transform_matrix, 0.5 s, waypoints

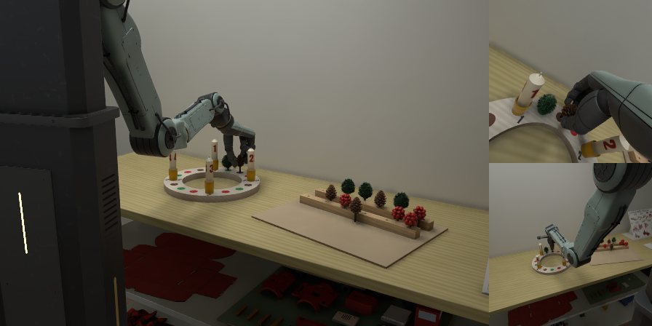R 762 -107 68, 12 -7 -99, 87 -47 13, 27, tips 19 33 149, 31 79 150, 8 78 149, -13 51 68. Base. Camera -813 -559 506, 93 26 -26, 27 -96 1
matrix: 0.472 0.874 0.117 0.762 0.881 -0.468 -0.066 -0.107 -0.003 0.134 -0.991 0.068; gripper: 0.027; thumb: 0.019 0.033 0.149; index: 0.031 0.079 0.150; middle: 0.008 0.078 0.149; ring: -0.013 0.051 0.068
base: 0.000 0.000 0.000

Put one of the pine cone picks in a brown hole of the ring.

matrix: 0.472 0.874 0.117 0.762 0.881 -0.468 -0.066 -0.107 -0.003 0.135 -0.991 0.057; gripper: 0.012; thumb: 0.019 0.040 0.147; index: 0.031 0.076 0.149; middle: 0.008 0.074 0.148
